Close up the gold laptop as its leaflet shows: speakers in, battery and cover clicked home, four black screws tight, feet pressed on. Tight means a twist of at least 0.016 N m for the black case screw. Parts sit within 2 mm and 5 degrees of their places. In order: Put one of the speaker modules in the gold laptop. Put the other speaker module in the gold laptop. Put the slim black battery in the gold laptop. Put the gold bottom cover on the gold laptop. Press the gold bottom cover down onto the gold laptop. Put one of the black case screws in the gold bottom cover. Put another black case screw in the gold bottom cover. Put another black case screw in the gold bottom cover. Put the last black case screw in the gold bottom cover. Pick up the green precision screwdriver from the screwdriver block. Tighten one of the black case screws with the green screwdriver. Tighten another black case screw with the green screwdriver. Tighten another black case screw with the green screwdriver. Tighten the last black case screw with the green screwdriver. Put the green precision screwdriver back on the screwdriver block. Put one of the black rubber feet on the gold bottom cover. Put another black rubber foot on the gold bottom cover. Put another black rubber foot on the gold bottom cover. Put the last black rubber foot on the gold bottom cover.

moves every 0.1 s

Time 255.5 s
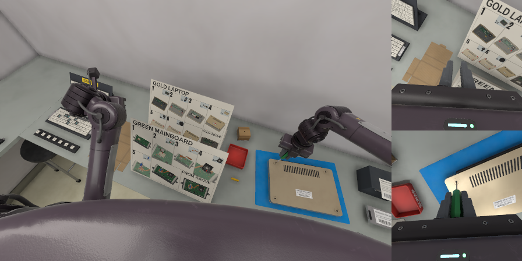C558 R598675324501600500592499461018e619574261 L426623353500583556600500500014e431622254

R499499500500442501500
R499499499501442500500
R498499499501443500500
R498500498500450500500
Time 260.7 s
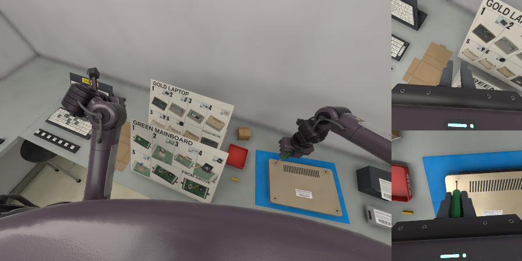C558 R598675324500600500600500494018e619573261 L426623353500583556600500500014e432622255

R499499500500442500500
R498499499500443500500
R498500498500450500500
R499501499500460500500
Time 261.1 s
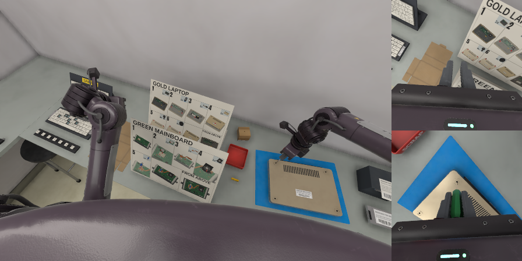C558 R598676324500600500573500568018e620571262 L426623353500583556600500500014e432622254

R499501499500478500500
R499502499500493500500
hold
hold
hold
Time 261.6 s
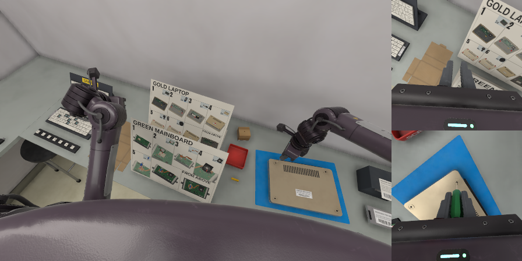C558 R598676325500600500564500577018e619571263 L426623353500583556600500500014e432622255

R499501499500517500500
R499501499500535500500
R500501499500547500500
R500501499500555500500
